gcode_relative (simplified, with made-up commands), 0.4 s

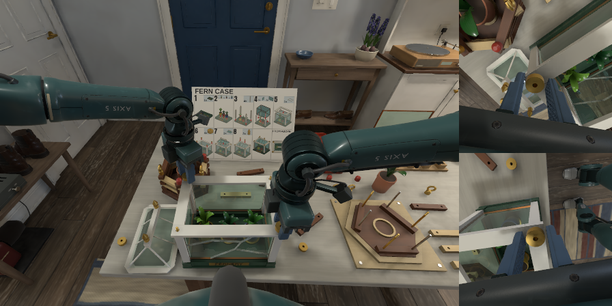R 352 -114 206, -1 0 -100, -100 -8 1, 30. L 502 116 208, -2 2 -100, -75 -67 0, 30. Base. Head 0 42. Camera 113 0 635, 74 0 -67, 0 -100 0

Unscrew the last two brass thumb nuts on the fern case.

T1 G91 G1 X0.0 Y0.0 Z0.0 A-0.7 B-0.1 C-47.8 S30.5
T2 G91 G1 X0.0 Y0.0 Z0.0 A-1.0 B0.4 C-47.6 S30.2
